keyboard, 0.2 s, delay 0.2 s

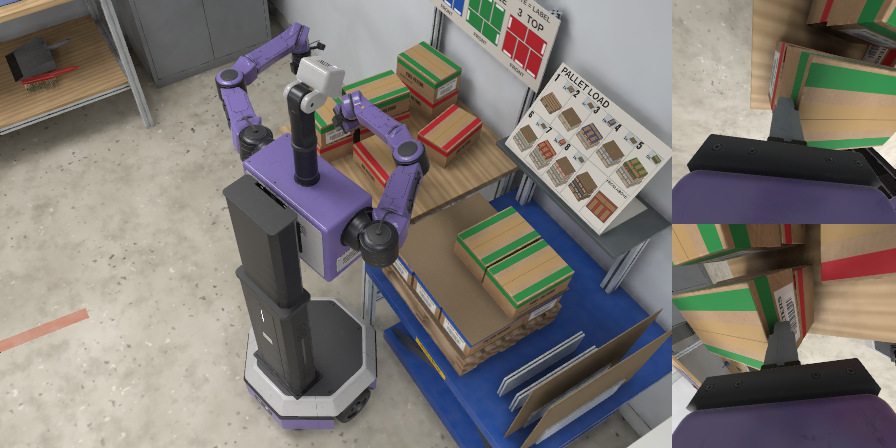R -11 1529 1562, -24 88 42, 43 48 -76, 0. L -127 1527 1762, 12 97 -19, 49 -22 -85, 0. Base. Camera 1705, -1 80 60, 100 2 0

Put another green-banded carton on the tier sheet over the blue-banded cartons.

R> d1 r39 s1 L> r39 s1
